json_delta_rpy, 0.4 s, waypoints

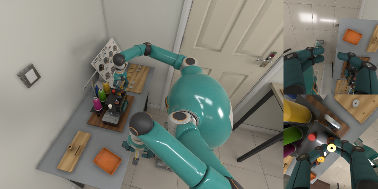R 502 -19 190, 0 0 -100, -74 -68 0, 15, tips 0 -16 145, 12 16 146, -12 16 146. L 233 412 313, 1 0 -100, 100 8 1, 30, tips 0 24 129, 12 -23 131, -12 -23 131. Base. Camera 179 618 918, 17 -64 -75, -95 -30 4

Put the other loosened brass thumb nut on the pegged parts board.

{"right": {"position": {"x": -0.6, "y": 1.9, "z": 2.0}, "rotation": {"roll": 0.0, "pitch": 0.0, "yaw": 22.4}, "grip": 0.00, "thumb": {"thumb_x": 0.0, "thumb_y": 14.7, "thumb_z": -6.3}, "index": {"index_x": 0.0, "index_y": -11.5, "index_z": -4.4}, "middle": {"middle_x": 0.0, "middle_y": -10.9, "middle_z": -4.5}}, "left": {"position": {"x": -0.7, "y": 0.1, "z": 1.0}, "grip": 0.23, "thumb": {"thumb_x": 0.0, "thumb_y": -0.2, "thumb_z": -0.1}, "index": {"index_x": 0.0, "index_y": 0.9, "index_z": -0.9}, "middle": {"middle_x": 0.0, "middle_y": 0.9, "middle_z": -0.9}}, "base": {"forward": -0.3, "left": 0.0, "turn_left": 0.0}}
